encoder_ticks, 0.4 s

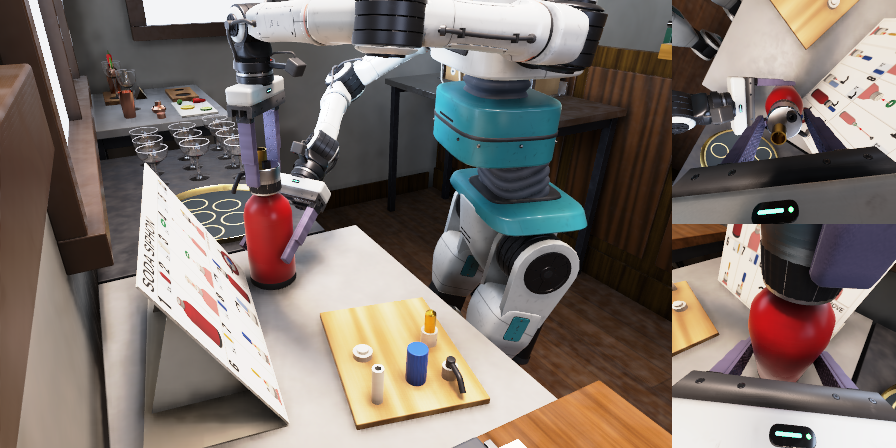R joints 57 20 -94 90 -161 30 -130, 525 107 816, 51 63 -59, 78 -63 0, 93. L joints 98 22 -98 81 98 -86 -149, 517 95 974, 0 0 -100, 46 89 0, 74. Torso joints 389. Base. Camera 488 972 1295, -11 -89 -45, -99 13 -2
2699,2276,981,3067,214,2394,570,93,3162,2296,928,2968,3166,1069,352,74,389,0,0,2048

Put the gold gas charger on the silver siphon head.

2699,2278,983,3069,212,2395,571,83,3231,2308,945,2980,3220,1018,394,74,389,0,0,2048
